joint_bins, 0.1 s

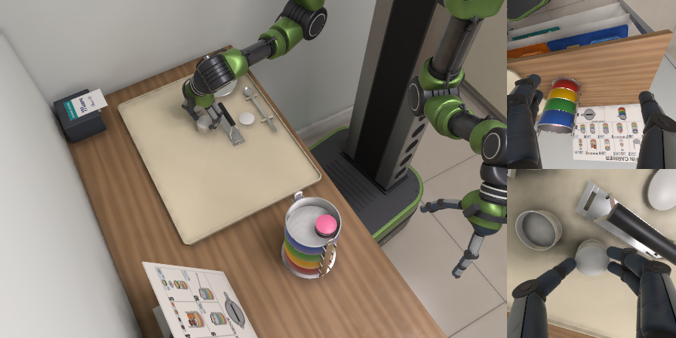R joints -8 1 102 -37 -89 -112, 497 -227 44, 0 1 -100, -44 90 1, 40, tips 0 -29 145, 12 28 147, -12 29 147. L joints 58 -8 137 16 -85 -161, 343 476 203, 38 -19 -91, 45 89 0, 126, tips 0 75 145, 12 -74 147, -12 -74 147. Torso joints 658. Base. Camera 879 571 1139, -30 -44 -85, -79 62 -4

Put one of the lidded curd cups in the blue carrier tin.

128 128 129 128 127 127 51 128 129 128 128 128 128 128 128 128 128 128 128 128 128 128 255 128 128 128 128 128 128 128 128 128 128 128 128 128
